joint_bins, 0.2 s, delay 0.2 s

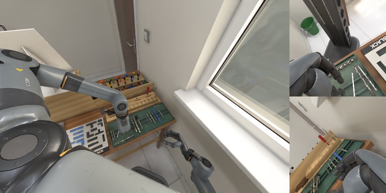R joints -22 29 -31 99 -59 30 155, 363 -19 57, -9 98 -18, 99 6 -16, 30, tips 17 23 123, 26 70 125, 6 70 124, -15 70 121. L joints 79 83 -115 119 -84 54 92, 316 260 75, 19 38 -91, 64 65 41, 2, tips 16 -33 123, 25 -60 125, 6 -44 74, -13 -40 66. Torso joints 697. Base. Head 20 48. Camera 124 27 666, 63 23 -74, 34 -94 0

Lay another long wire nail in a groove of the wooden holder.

128 128 128 128 128 128 128 82 128 128 128 128 128 128 128 128 128 128 128 128 138 108 119 130 114 143 111 7 128 128 128 128 128 128 128 128 128 128 128 128 128 128 128 128 128 128
